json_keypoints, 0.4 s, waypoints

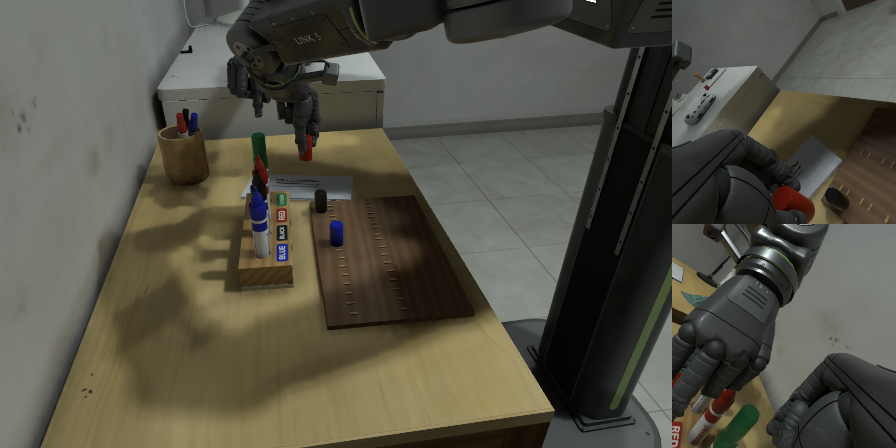R 563 -70 931, 15 36 -92, 58 73 38, 0, tips 18 37 67, 15 37 104, 5 36 63, -8 34 56, -19 32 50. L 494 -13 897, 0 0 -100, 37 93 0, 14, tips 12 -26 105, 20 -52 106, 5 -53 105, -8 -35 49, -18 -34 43. Base. Camera 555 682 1195, -13 -83 -54, -99 16 -1
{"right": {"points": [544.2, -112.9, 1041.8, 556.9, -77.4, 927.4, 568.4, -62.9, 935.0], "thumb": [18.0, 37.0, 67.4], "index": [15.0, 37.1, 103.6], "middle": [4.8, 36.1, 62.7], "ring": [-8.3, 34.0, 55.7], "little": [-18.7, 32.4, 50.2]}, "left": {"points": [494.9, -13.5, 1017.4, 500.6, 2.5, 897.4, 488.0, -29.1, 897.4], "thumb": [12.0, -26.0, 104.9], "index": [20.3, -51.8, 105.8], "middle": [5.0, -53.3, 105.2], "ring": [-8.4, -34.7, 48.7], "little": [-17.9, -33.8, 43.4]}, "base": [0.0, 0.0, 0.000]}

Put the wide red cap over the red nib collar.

{"right": {"points": [544.9, -113.8, 1041.1, 557.6, -78.3, 926.7, 569.1, -63.8, 934.2], "thumb": [18.0, 37.3, 67.4], "index": [14.4, 39.9, 104.6], "middle": [4.8, 36.1, 62.6], "ring": [-8.2, 33.8, 56.0], "little": [-18.5, 32.4, 50.5]}, "left": {"points": [564.9, 13.0, 1050.6, 565.0, 23.2, 930.6, 565.0, 2.8, 930.6], "thumb": [14.1, -37.1, 101.9], "index": [18.9, -45.3, 103.8], "middle": [4.8, -49.8, 104.2], "ring": [-8.4, -35.6, 46.8], "little": [-17.9, -34.9, 42.6]}, "base": [0.1, 0.0, 0.000]}
